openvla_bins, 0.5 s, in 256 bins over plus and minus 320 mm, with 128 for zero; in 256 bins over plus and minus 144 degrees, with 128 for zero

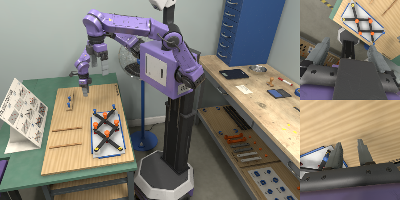R -439 -48 1649, -1 84 54, 0 -54 84, 36. L -229 -144 1084, -2 84 54, -61 -44 66, 94. Base. Camera 1001, 2 -84 -54

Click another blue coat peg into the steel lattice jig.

84 124 146 128 128 128 99 128 128 128 128 128 128 255 128 128 128
